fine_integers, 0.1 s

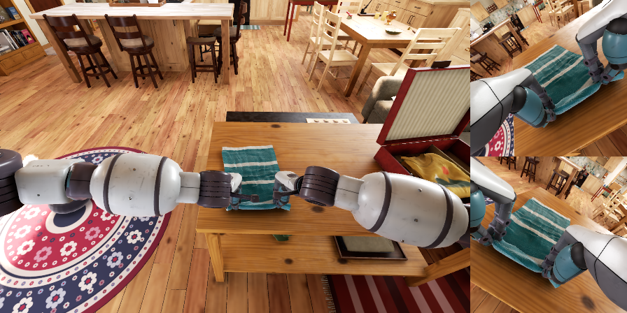R 596 -157 825, -5 9 -99, 100 7 -4, 0, tips 21 43 154, 30 59 154, 7 60 152. L 590 -3 824, -4 -9 -99, -100 9 3, 0, tips 23 -43 154, 30 -64 155, 7 -60 153. Base. Head 0 45. Camera 196 0 1448, 71 0 -71, 0 -100 0
59575,-15671,82532,-20736,-22260,-569,0,2062,4323,15382,3015,5882,15367,663,5979,15244,58980,-255,82445,20546,-22512,662,0,2256,-4298,15398,3010,-6364,15515,664,-5995,15284,0,0,0,-17,7853

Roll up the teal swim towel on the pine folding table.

59992,-15712,83116,-20350,-21659,415,0,2550,8098,13741,2788,3693,14305,669,5269,14796,59419,-243,83080,20183,-21896,-331,0,2631,-8228,13687,2819,-3820,14308,642,-5280,14843,4,-13,0,-15,7854
